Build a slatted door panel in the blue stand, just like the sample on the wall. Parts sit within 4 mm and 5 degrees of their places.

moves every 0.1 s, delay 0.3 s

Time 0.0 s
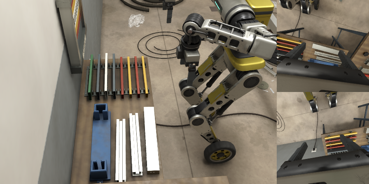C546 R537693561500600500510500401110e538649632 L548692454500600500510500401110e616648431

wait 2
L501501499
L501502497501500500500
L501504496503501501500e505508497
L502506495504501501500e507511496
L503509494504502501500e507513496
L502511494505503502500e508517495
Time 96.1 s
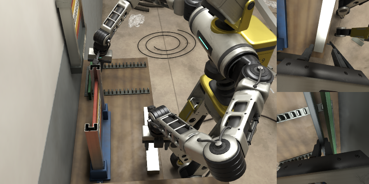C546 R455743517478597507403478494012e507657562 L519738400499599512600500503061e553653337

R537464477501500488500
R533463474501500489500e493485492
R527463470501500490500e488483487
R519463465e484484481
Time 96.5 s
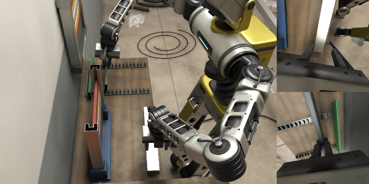C546 R468730509490599508401491494012e508653564 L519738400499599512600500503061e553653337

R511463461e482483477
R507463459e481483473
R505464458e481482468
R504464459e483481466
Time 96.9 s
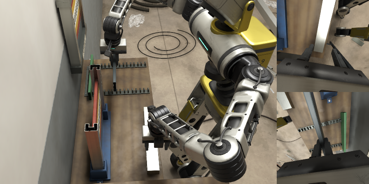C546 R476714495499600509400499494012e502646556 L519738400499599512600500503061e554654337

R504464459e486480466
R504464459e488481465
R503465459e490482464
R502466458e493481462
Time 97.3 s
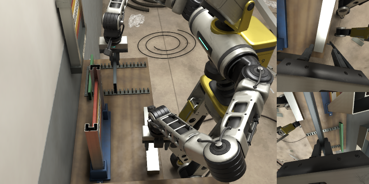C546 R478698477499600509400500494012e495638542 L519738400499599512600500503061e553654337

R500467458e495482460
R495469456e497484457
R490473455e499486454
R484478454
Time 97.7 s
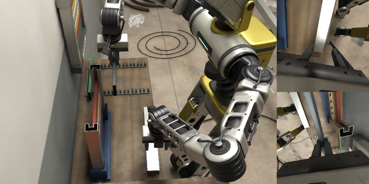C546 R479684459499600509400500494012e491630525 L519738400500599512600500503061e553654337

R479483454499500500500
R475487456
R474491459
R478499466
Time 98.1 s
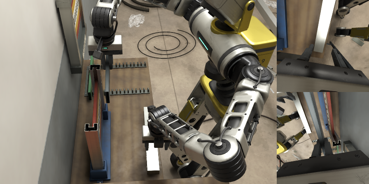C546 R471673436500600509400501494012e491626503 L519738400499599512600500503061e553654337

R484509475
R490517487
R495521496
R498519500
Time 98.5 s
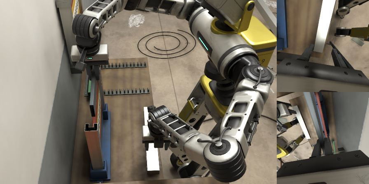C546 R464673424500600509400501494012e495629483 L519738400499599512600500503061e553654337

R500514501
R500514501
R500515501
R500509500
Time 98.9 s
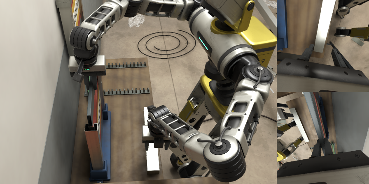C546 R463682423499600508400500494012e494633483 L519738400499599512600500503061e553654337

R500503500
hold
hold
R500508500
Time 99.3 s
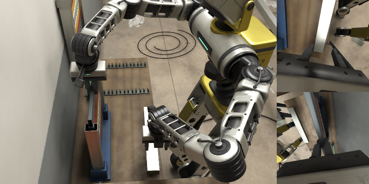C546 R463686423499600508400500494012e493635484 L519738400499599512600500503061e553654337

R500516500
R500519500
R500516500
R500512500
R500508500500500500511
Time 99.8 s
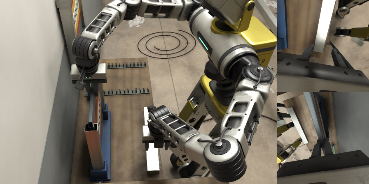C546 R463690423499600508400500494012e492637484 L519738400499599512600500503061e553654337

R500504501
hold
hold
hold
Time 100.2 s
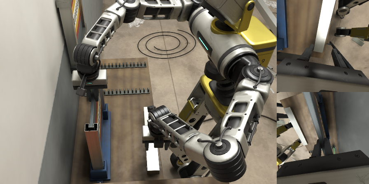C546 R463695423499600509400500494023e491639484 L519738400499599512600500503061e553654337

hold
R501489500 L499504509501500500500
R502477500 L497508520503500500500
R511471503 L496512530504500500500
R523473508 L495516536505500500500e473513519
